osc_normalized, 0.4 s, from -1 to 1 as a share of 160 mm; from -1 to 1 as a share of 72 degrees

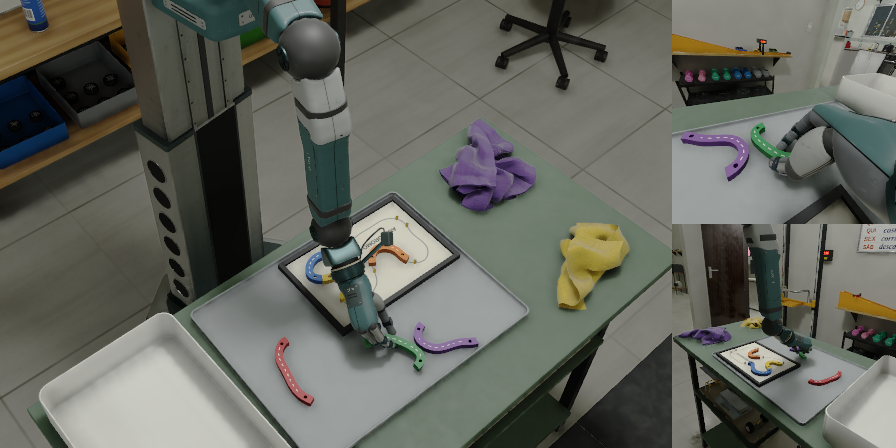R 622 -173 30, 48 29 -83, 55 -83 3, 4, tips 15 33 124, 16 61 125, 6 44 66. Camera 1116 -916 1379, -42 50 -76, 75 66 1

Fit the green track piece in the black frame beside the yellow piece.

[-0.370, -0.136, 0.361, -0.166, 0.099, 0.115, 1.00, -0.004, 0.006, -0.001, -0.004, -0.010, -0.002, 0.000, 0.000, 0.000]
